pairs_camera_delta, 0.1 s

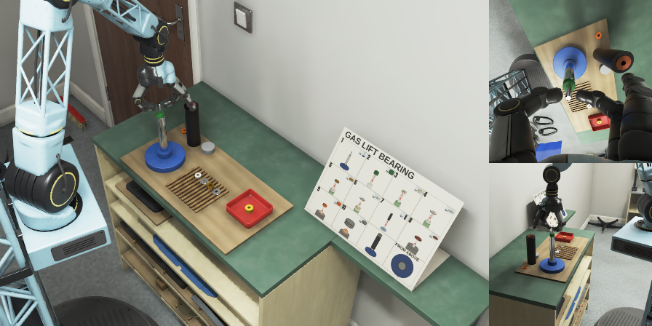R -270 -179 1957, 0 72 69, 94 -23 24, 21, tips 0 -25 158, 30 100 175, 0 19 160, -30 100 175. Camera 2269, 0 -72 -69

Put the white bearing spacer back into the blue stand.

position x=+4 y=-22 z=-26 rotation rx=-0.1 ry=+0.0 rz=+0.0 grip=+15 thumb thumb_x=+0 thumb_y=-6 thumb_z=+0 index index_x=+0 index_y=+16 index_z=-10 middle middle_x=+0 middle_y=+9 middle_z=+0 ring ring_x=+0 ring_y=+16 ring_z=-10
